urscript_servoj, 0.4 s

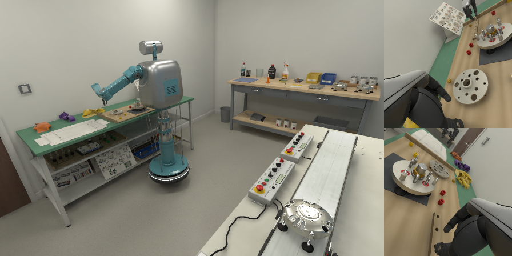R joints 68 44 -86 79 98 -42 -40, 517 -191 108, 0 0 -100, 44 90 0, 13, tips 15 27 124, 15 66 125, 6 44 74. L joints 29 57 -23 92 80 -65 -33, 479 356 165, 0 0 -100, -71 70 0, 25, tips 15 -19 125, 15 -75 125, 6 -44 74. Torso joints 410. Base. Camera -1534 1246 739, 62 -67 -41, -75 -66 -4
servoj([1.1887, 0.7641, -1.5006, 1.3798, 1.7160, -0.7354, -0.7057]) # right
rq_move(221) # right
set_thumb([0.015, 0.027, 0.124]) # right
set_index([0.015, 0.066, 0.125]) # right
set_middle([0.006, 0.044, 0.074]) # right
servoj([0.5004, 0.9874, -0.4045, 1.6096, 1.3907, -1.1343, -0.5818]) # left
rq_move(189) # left
set_thumb([0.015, -0.019, 0.125]) # left
set_index([0.015, -0.075, 0.125]) # left
set_middle([0.006, -0.044, 0.074]) # left
set_torso([0.410])
set_base([0.000, 0.000, 0.0000])

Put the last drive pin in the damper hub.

servoj([1.1167, 0.8082, -1.3570, 1.1174, 1.9020, -0.8676, -1.0585]) # right
set_index([0.015, 0.067, 0.125]) # right
set_middle([0.006, 0.043, 0.074]) # right
servoj([0.5013, 0.9873, -0.4050, 1.6091, 1.3903, -1.1349, -0.5818]) # left
rq_move(190) # left
set_thumb([0.015, -0.019, 0.124]) # left
set_index([0.015, -0.074, 0.125]) # left
set_middle([0.006, -0.043, 0.073]) # left
